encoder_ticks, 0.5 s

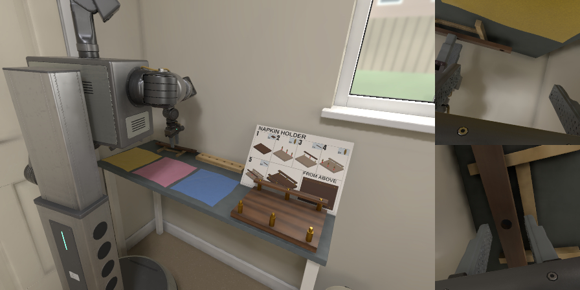R joints 84 -13 -120 51 -61 5 73, 603 19 42, 14 -1 -99, -99 8 -14, 41. L joints -22 0 -9 139 1 -57 -1, 424 187 115, 85 -15 -50, 14 99 -6, 110. Torso joints 783. Base. Camera -560 -684 576, 88 31 -37, 35 -94 3
3009,1900,682,2628,1352,2108,2883,41,1802,2046,1941,3624,2060,1400,2036,110,783,0,0,2048

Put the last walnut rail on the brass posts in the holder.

2989,1890,669,2592,1364,2114,2867,41,1802,2046,1941,3624,2060,1400,2036,110,783,0,0,2048
